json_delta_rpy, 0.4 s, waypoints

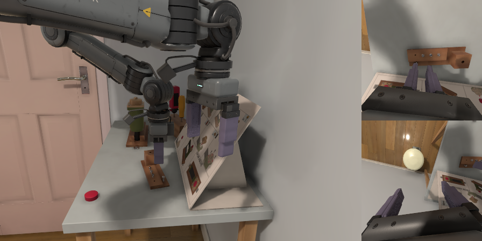R 253 -241 240, 0 0 -100, 0 100 0, 94. L 266 17 81, 0 0 -100, 43 90 0, 22. Base. Camera -11 -576 414, 49 82 -31, 86 -51 2

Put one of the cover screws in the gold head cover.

{"right": {"position": {"x": 0.1, "y": 0.3, "z": -0.5}, "rotation": {"roll": 0.1, "pitch": 0.0, "yaw": 0.0}}, "left": {"position": {"x": -1.2, "y": -17.8, "z": -26.0}, "rotation": {"roll": -0.4, "pitch": 0.2, "yaw": -7.8}}, "base": {"forward": 0.2, "left": 0.0, "turn_left": 0.0}}
